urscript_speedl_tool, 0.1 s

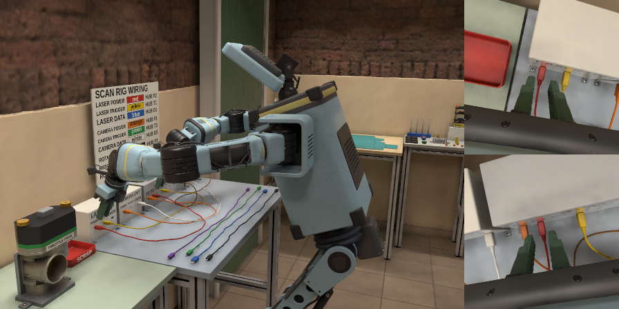R -288 532 1729, -39 91 16, 37 0 93, 22. L -421 532 1387, -39 91 15, 36 0 93, 22. Base. Camera 1454, 0 23 97, 100 -1 0

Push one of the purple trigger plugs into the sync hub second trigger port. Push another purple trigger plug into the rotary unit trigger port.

speedl(in_tool([0.000, 0.000, 0.000, 0.00, 0.00, 0.00]), a=5) # right
rq_move(205) # right
speedl(in_tool([0.000, 0.000, 0.000, 0.00, 0.00, 0.00]), a=5) # left
rq_move(205) # left
set_base([-0.053, -0.074, 0.00])
